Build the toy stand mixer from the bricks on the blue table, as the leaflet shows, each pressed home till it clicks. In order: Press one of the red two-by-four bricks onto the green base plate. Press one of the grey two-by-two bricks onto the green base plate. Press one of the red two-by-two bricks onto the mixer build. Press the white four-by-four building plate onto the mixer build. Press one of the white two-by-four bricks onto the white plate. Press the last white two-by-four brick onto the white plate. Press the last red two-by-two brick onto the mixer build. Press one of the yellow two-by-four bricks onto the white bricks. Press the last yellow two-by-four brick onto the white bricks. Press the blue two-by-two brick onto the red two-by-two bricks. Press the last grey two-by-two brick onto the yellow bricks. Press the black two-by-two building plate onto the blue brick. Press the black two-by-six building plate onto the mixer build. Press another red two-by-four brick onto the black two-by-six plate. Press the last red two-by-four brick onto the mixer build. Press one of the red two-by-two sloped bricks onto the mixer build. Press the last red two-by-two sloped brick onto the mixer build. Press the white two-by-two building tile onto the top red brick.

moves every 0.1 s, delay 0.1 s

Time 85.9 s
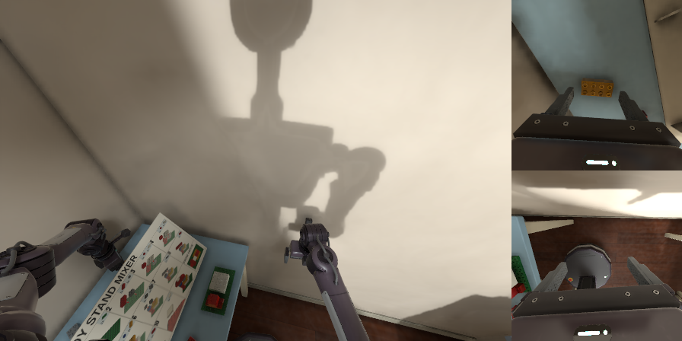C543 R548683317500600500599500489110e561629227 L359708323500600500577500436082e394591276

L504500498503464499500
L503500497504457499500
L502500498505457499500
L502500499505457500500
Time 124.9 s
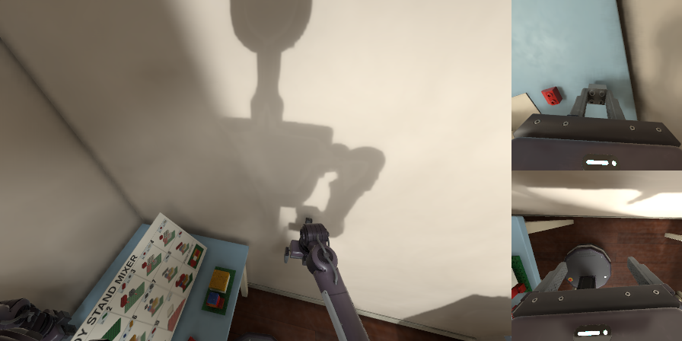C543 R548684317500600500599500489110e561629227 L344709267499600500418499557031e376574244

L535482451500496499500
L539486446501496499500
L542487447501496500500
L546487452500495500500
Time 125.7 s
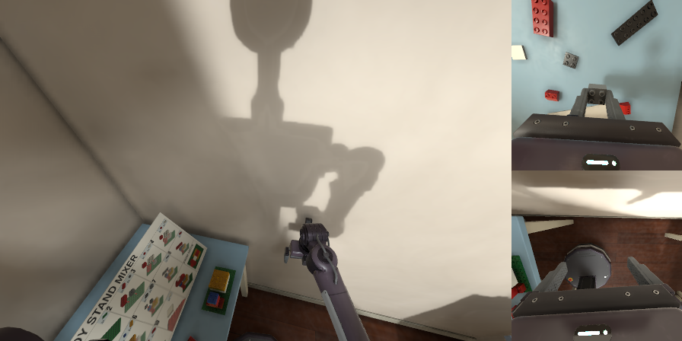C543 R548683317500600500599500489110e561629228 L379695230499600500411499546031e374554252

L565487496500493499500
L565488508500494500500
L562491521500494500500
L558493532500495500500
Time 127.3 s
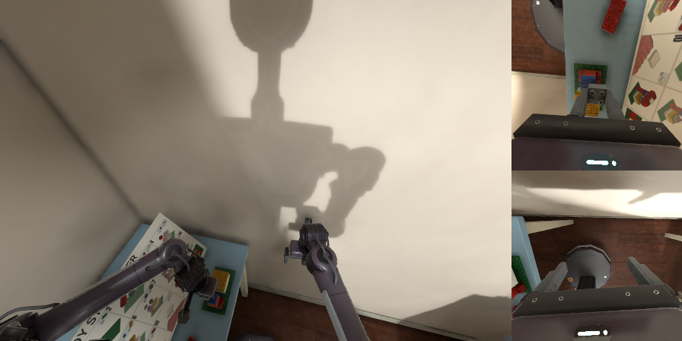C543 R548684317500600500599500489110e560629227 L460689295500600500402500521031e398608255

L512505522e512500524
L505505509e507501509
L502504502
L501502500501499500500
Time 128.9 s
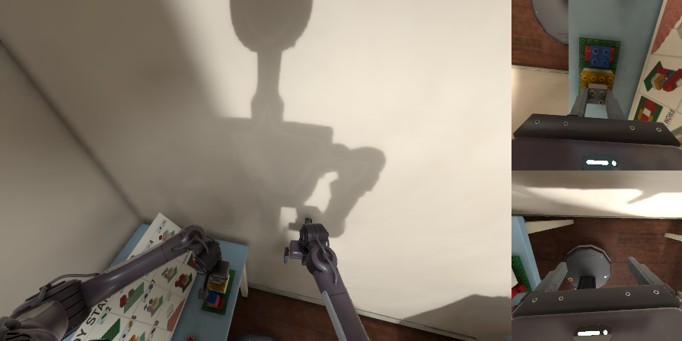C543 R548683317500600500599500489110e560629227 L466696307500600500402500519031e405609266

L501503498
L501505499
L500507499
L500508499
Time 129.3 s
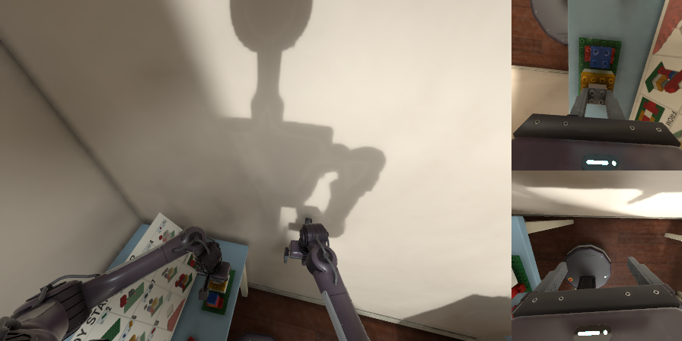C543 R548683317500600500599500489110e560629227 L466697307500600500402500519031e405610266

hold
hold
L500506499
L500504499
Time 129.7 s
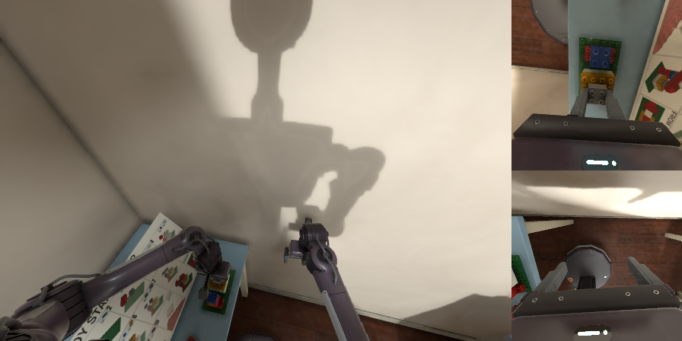C542 R548684318500600500599500489110e560629228 L466697308500600500402500519031e405610267

hold
hold
L500499499
L500495499
L500494499
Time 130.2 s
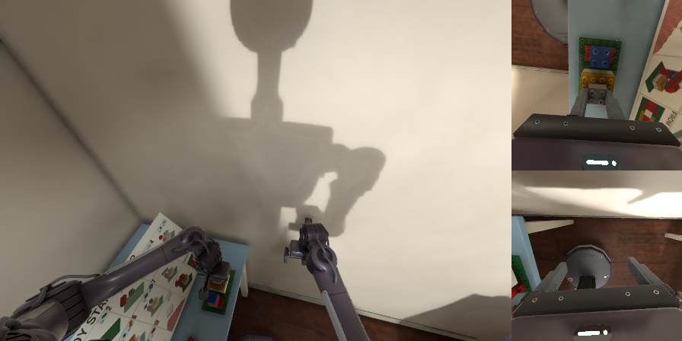C543 R548683317500600500599500489110e560629228 L466697307500600500402500519031e405610267

hold
L501499498
L501502498
L501504499
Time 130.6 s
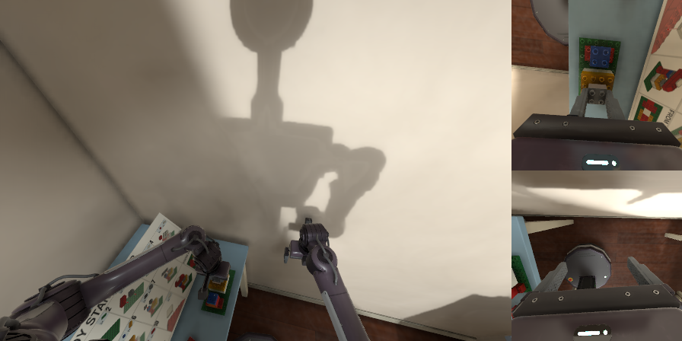C543 R548683317500600500599500489110e560629227 L466695307500600500402500519031e405609266

L500505499
L500507499
L500510499
hold
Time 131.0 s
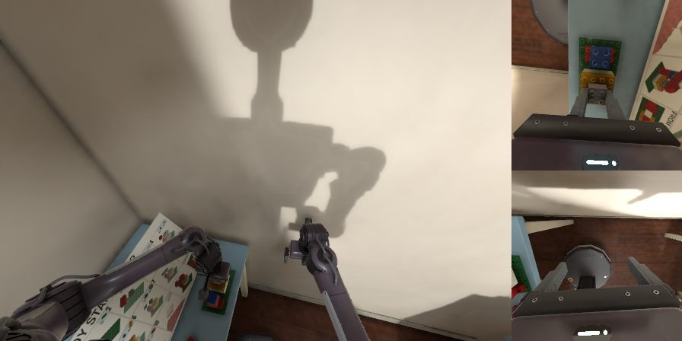C543 R548683317500600500599500489110e560629227 L466697307500600500402500519031e405610266

hold
L500507499
L500504499
hold
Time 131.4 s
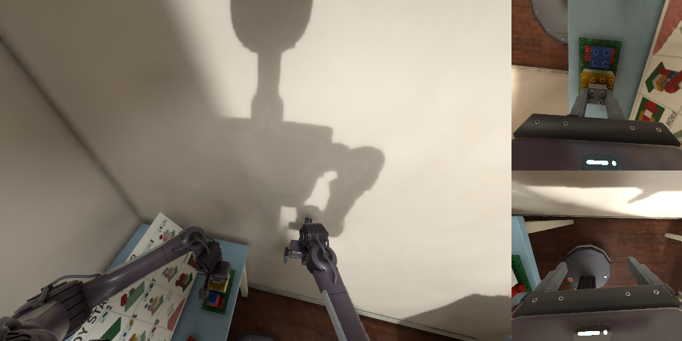C542 R548684318500600500599500489110e560629229 L466697308500600500402500519031e405610267

hold
hold
L500499499
L500495499
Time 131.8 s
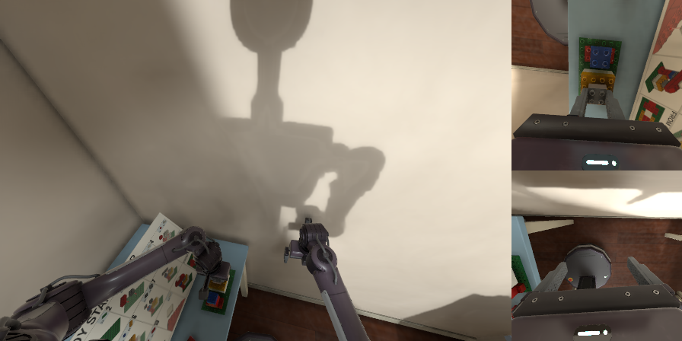C542 R548683317500600500599500489110e560629228 L466697307500600500402500519031e405610267

L500494499
hold
L500500499
L500502499
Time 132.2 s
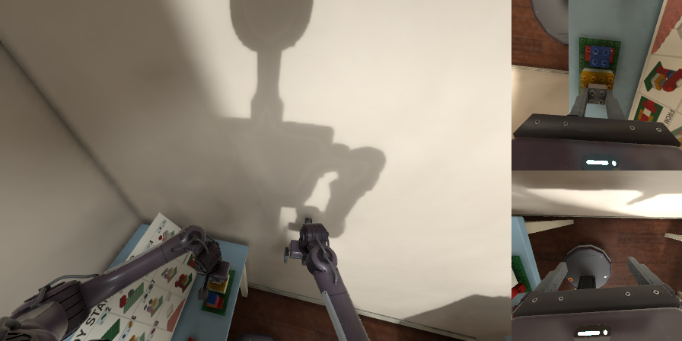C543 R548683317500600500599500489110e560629227 L466695306500600500402500519031e405609266

L501503499
L501505499
L501508499
L500509499
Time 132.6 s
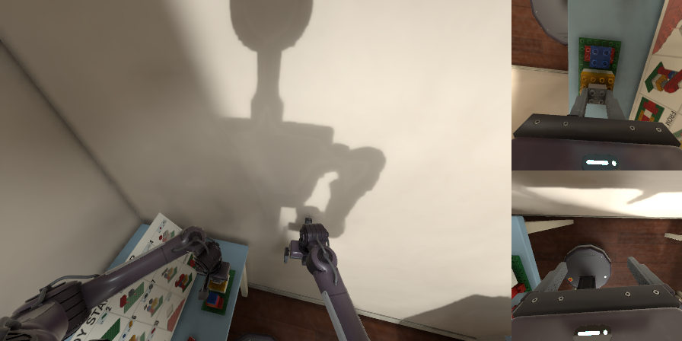C543 R548683317500600500599500489110e560629227 L466697307500600500402500519031e405610266

L500510499
hold
L500507499
L500504499
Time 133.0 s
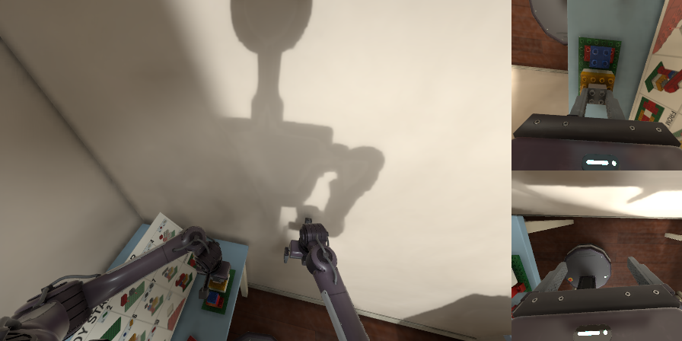C542 R547684318500600500599500489110e560629229 L466697308500600501402500519031e405610267

hold
hold
hold
hold
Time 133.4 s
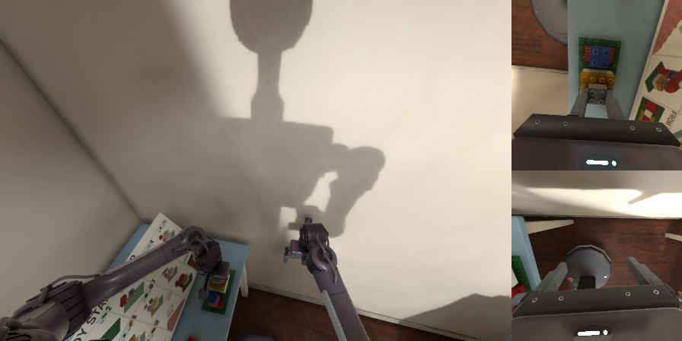C543 R548683317500600500599500489110e560629228 L466697307500600500402500519031e405610266

L500499499
L500495499
L500494499
L501496498
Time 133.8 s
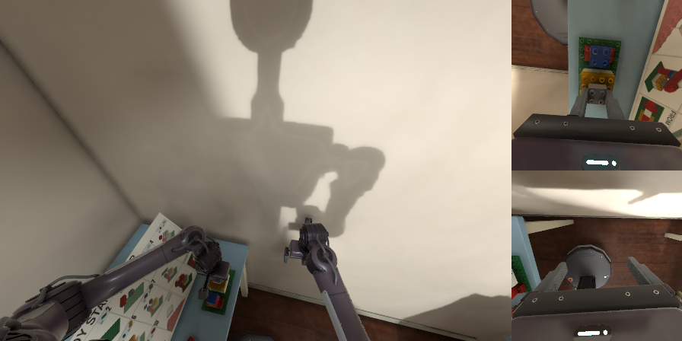C543 R548683317500600500599500489110e560629227 L466696307500600500402500519031e405610266

L501499498
L501502498
L501504499
L500505499
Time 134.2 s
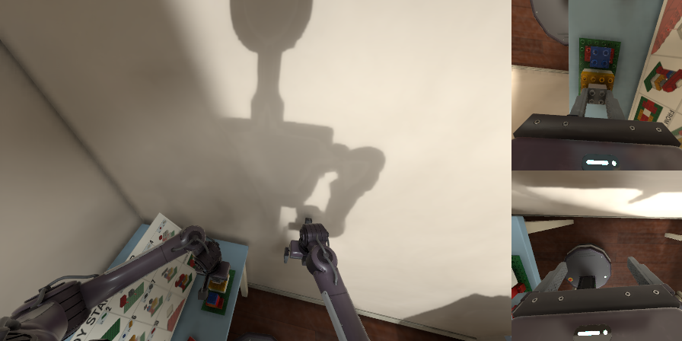C543 R548683317500600500599500489110e560629227 L466696307500600500402500519031e405610266

L500507499
L500509499
L500510499
hold
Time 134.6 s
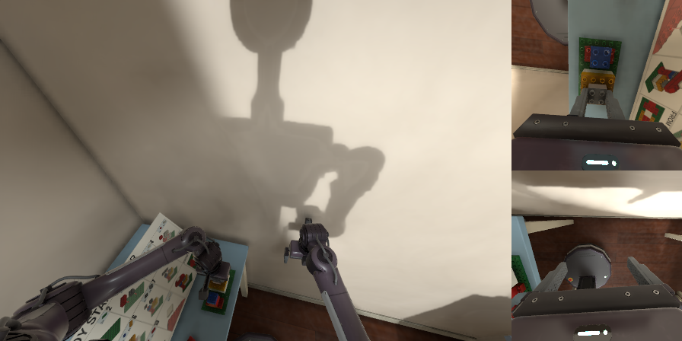C542 R548684317500600500599500489110e560629228 L466697307500600500402500519031e405610267

L500507499
L500504499
hold
hold
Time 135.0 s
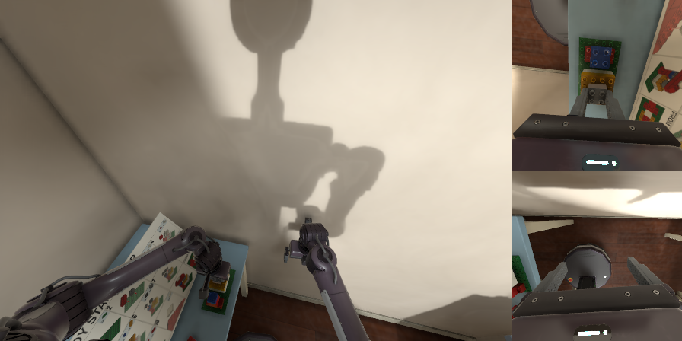C542 R548684318500600500599500489110e560629228 L466697307500600500402500519031e405610267

hold
L500503499
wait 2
L500499499
L500495499
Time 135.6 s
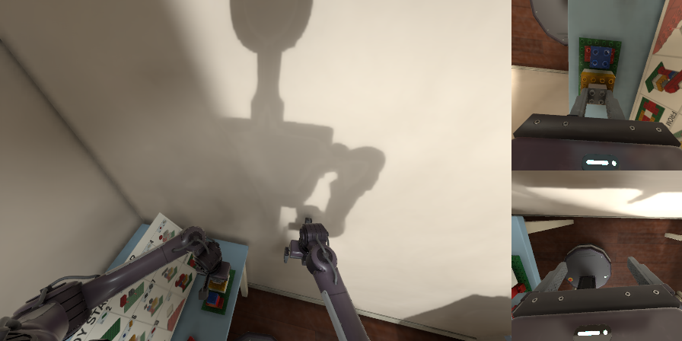C543 R548683317500600500599500489110e560629228 L466697307500600500402500519031e405610266

L500494499
hold
L501500499
L501502500
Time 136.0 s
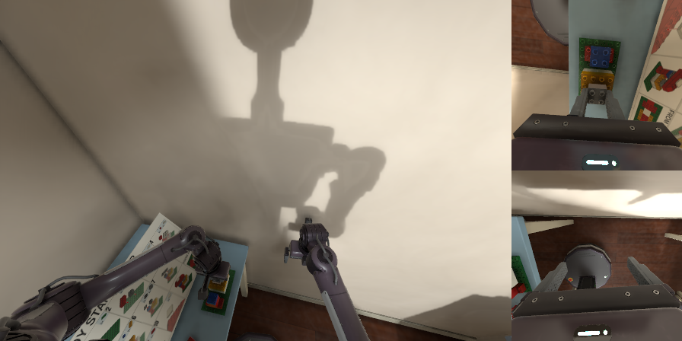C543 R548683317500600500599500489110e560629227 L466695307500600500402500519031e405610266

L501503500
L500505499500499500500
L500508499
L500509499
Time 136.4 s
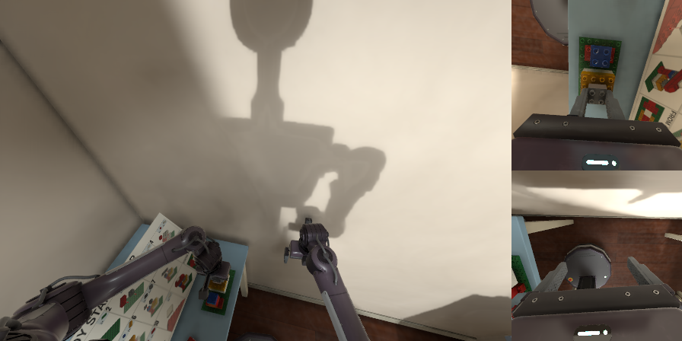C543 R548683317500600500599500489110e560629227 L466697307500600500402500518031e405610266

hold
hold
L500503499
L500500499
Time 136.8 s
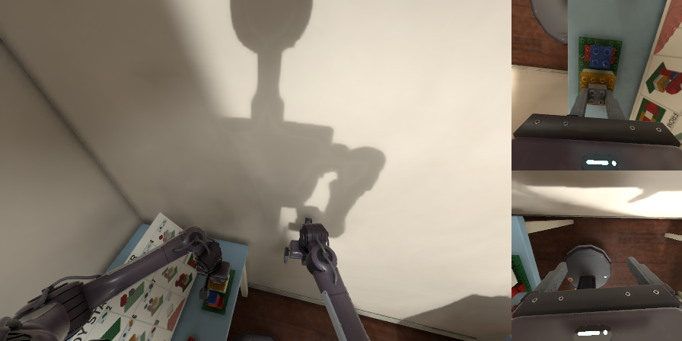C542 R548684317500600500599500489110e560629228 L466698308500600500402500518031e406610267

L500499499
hold
hold
L500499498500500500519
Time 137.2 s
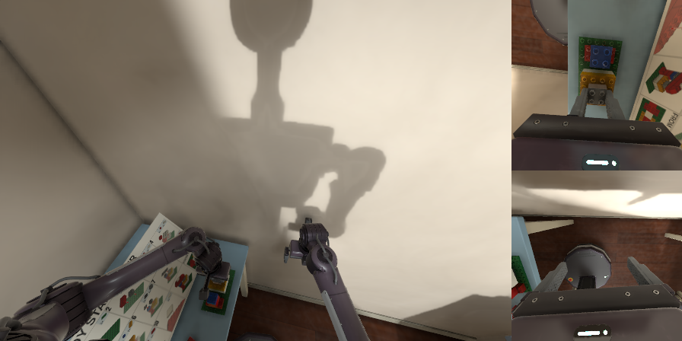C543 R548683317500600500599500489110e560629227 L466698307500600500402500518031e406610265

hold
hold
hold
hold
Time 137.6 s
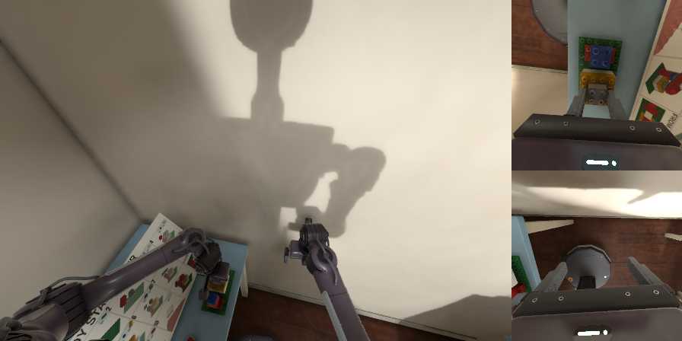C543 R548683317500600500599500489110e560629227 L466698307500600500402500518045e405610265

hold
L500493498
L500481496
L494478486500501500500
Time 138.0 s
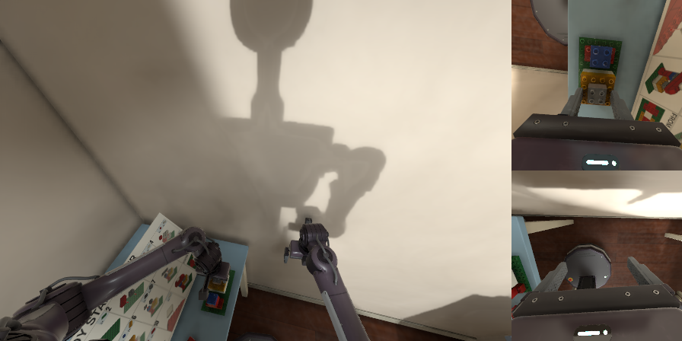C543 R548683317500600500599500489110e560629227 L466697307500600500402500518050e405610265

L486485468500503500500
L478494452500504501500
L474500441500505501500
L472503437500506500500e462463471
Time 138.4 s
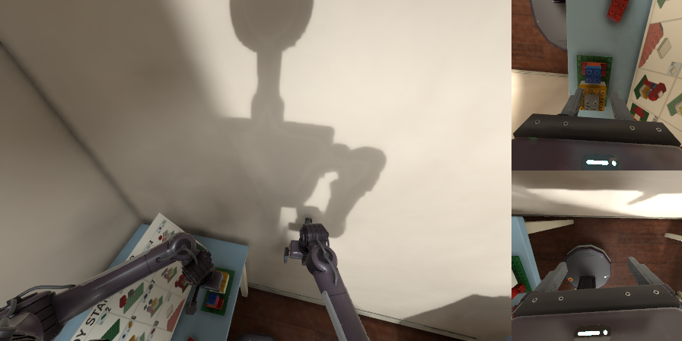C543 R547683317500600500599500489110e560629227 L460690294500600500402500522050e396605258

L472504437500506499500e464455476
L473503438500506499500
L473503437500506500500
L472504438500506500500
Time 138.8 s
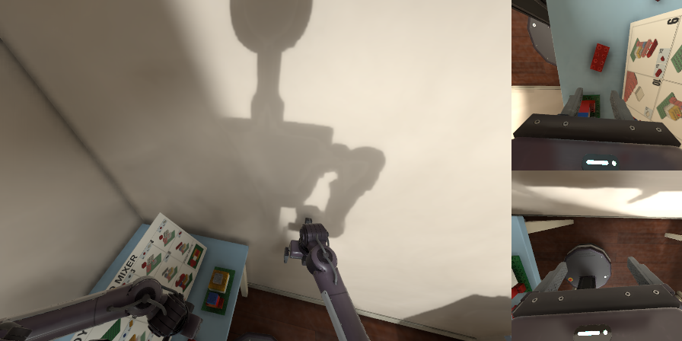C543 R548683317500600500599500489110e560629228 L448692267500600500405500530050e381587248

L470505440500506500500
L465505443501508500500
L459507447501509500500
L453511454501510500500
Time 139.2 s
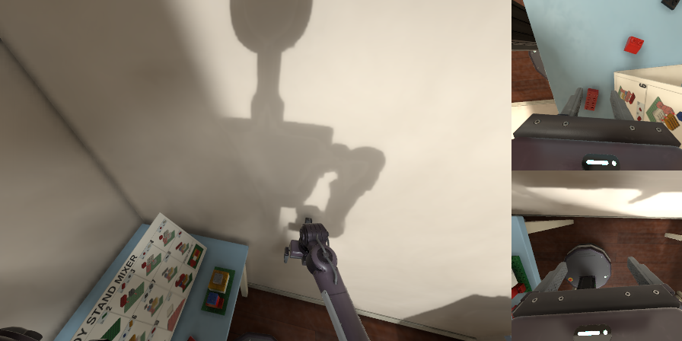C543 R548683317500600500599500489110e560629228 L434694241500600499409500540050e375571244

L448514461501511500500
L444515467501512500500
L441516472500513500500
L444516477500512500500
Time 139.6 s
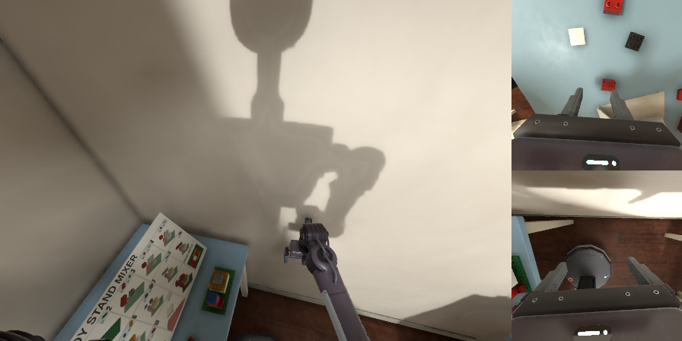C543 R548683317500600500599500489110e560629228 L411700223500600500417500555050e374566243

L450515481500511500500
L463513485500508500500
L479511491500504500500
L490507496500502501500
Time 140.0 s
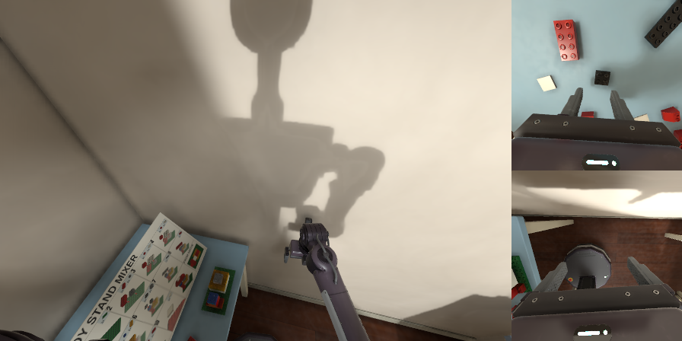C543 R548683317500600500599500489110e561629228 L389706215500600500427500568050e374567241

hold
hold
hold
hold
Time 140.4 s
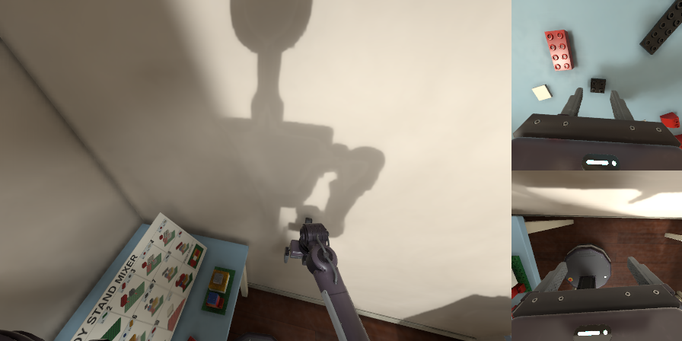C543 R548684317500600500599500489110e560629228 L387708214500600500428500569050e375569240

hold
L501500499
hold
hold
L501500500
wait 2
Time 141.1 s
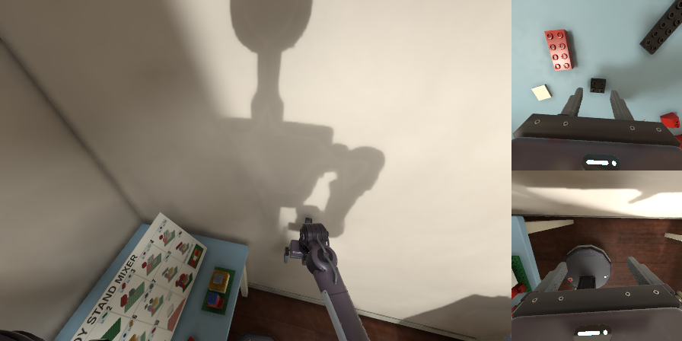C543 R548683317500600500599500489110e560629228 L387709214500600500428500569050e375569240

L499509498
L499517498
L499519498
L499515498500500499500
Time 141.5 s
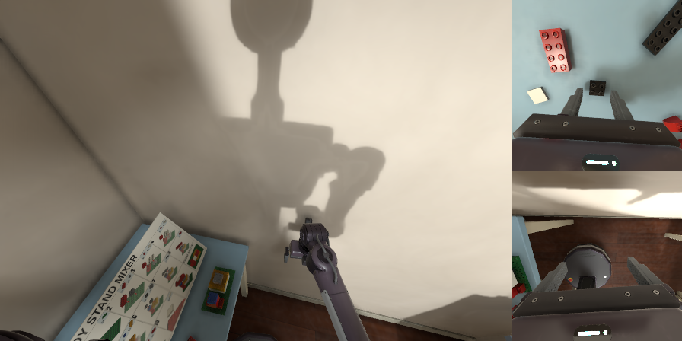C543 R548684317500600500599500489110e560629228 L386713214500600500428500569050e375572238

L500508499
hold
hold
L500500499500500501469
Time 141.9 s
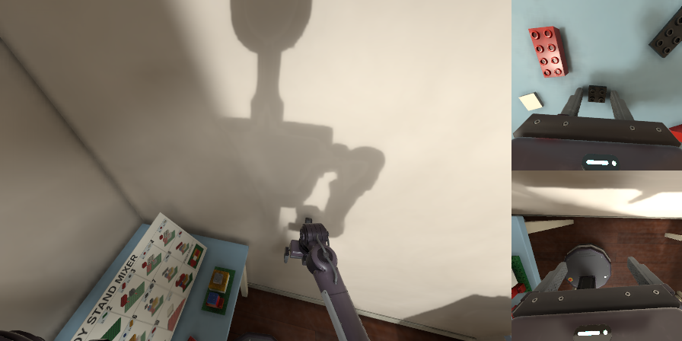C542 R548684317500600500599500489110e561629228 L386717214501600500428501569050e376576237

L500500499
hold
hold
hold
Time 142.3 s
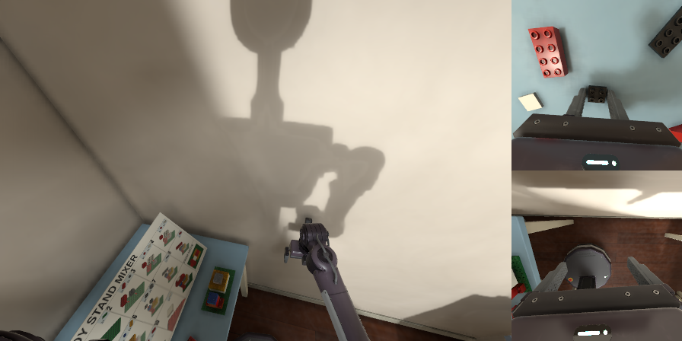C542 R548683318500600500599500489110e560629228 L386717214500600500428500569032e376576237

hold
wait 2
L501497499
L502486500
L506474501500502500500
